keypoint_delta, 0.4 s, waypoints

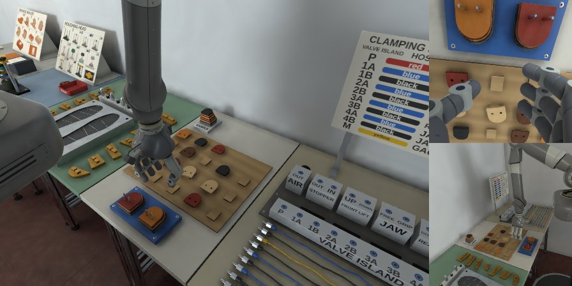R -156 554 568, 2 100 4, -83 -1 55, 57, tips 0 -41 176, 30 38 178, 0 39 178, -30 39 178. Base. Camera 1451, 0 60 80, 100 -1 0

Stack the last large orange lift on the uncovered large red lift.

R514506657500501501493500489t500500500i500500500m500501500r500499500 B500500500
